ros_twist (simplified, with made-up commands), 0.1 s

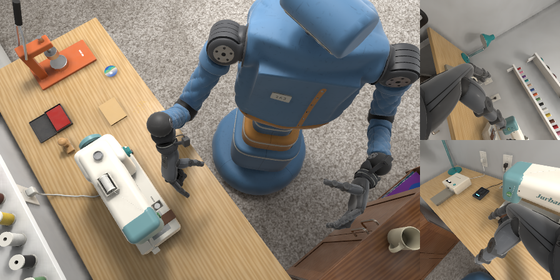R 441 -297 206, 1 66 -75, 89 -36 -30, 62, tips 17 -7 123, 28 100 125, 6 44 75, -13 40 67. L 467 114 293, 26 -95 17, -97 -25 7, 96, tips 17 13 122, 29 -106 124, 6 -107 125, -18 -107 121. Camera 645 -211 1180, -33 -5 -94, -15 99 0

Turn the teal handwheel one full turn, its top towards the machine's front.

right_twist: {linear: {x: -0.203, y: -0.190, z: 0.037}, angular: {x: 1.16, y: 0.72, z: -0.97}}
right_gripper: {position: 0.063}
right_thumb: {thumb_x: 0.000, thumb_y: 0.000, thumb_z: 0.000}
right_index: {index_x: 0.000, index_y: 0.000, index_z: 0.000}
right_middle: {middle_x: 0.000, middle_y: 0.000, middle_z: 0.000}
right_ring: {ring_x: 0.000, ring_y: 0.000, ring_z: 0.000}
left_twist: {linear: {x: -0.001, y: -0.005, z: 0.001}, angular: {x: 0.00, y: 0.00, z: 0.00}}
left_gripper: {position: 0.096}
left_thumb: {thumb_x: 0.000, thumb_y: 0.000, thumb_z: 0.000}
left_index: {index_x: 0.000, index_y: 0.000, index_z: 0.000}
left_middle: {middle_x: 0.000, middle_y: 0.000, middle_z: 0.000}
left_ring: {ring_x: 0.000, ring_y: 0.000, ring_z: 0.000}
